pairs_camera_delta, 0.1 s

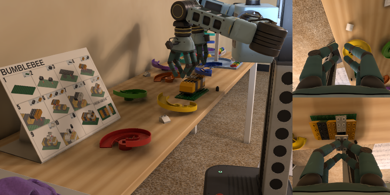R 251 -166 1666, 12 97 23, 51 -26 82, 5, tips 18 -9 131, 19 12 132, -19 5 130, -19 -5 130. L 130 -89 1299, 1 95 31, -75 -20 63, 13, tips 19 14 131, 19 -15 131, -19 -14 131, -19 14 131. Base. Camera 492, 0 -95 -30

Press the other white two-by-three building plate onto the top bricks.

R: position x=+11 y=+29 z=+1 rotation rx=-0.5 ry=-1.9 rz=-1.4 grip=-5 thumb thumb_x=+0 thumb_y=+14 thumb_z=-7 index index_x=+0 index_y=-24 index_z=-12 middle middle_x=+0 middle_y=-18 middle_z=-10 ring ring_x=+0 ring_y=+18 ring_z=-10 | L: position x=+0 y=+0 z=+0 rotation rx=+0.0 ry=+0.0 rz=+0.1 grip=+1 index index_x=+0 index_y=+0 index_z=+0 middle middle_x=+0 middle_y=+1 middle_z=+0 ring ring_x=+0 ring_y=+0 ring_z=+0 | base forward=+0 left=+0 turn_left=+0.0
